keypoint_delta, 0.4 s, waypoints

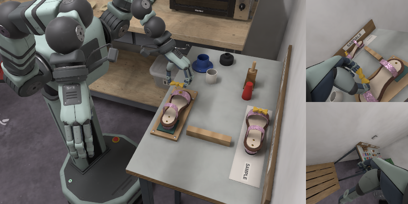R -160 463 378, -1 100 0, 11 0 -99, 81, tips 13 -10 103, 18 89 104, 3 90 105, -11 90 102. L 47 663 754, -8 98 -16, -92 0 40, 44, tips 13 -10 105, 17 -66 105, 3 -67 105, -10 -60 102. Base. Camera 1721, -4 71 71, 100 6 0

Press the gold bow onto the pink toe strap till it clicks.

R501500500 L510541536515500494488499508t500482497i500510498m500507499r500500500 B500500500
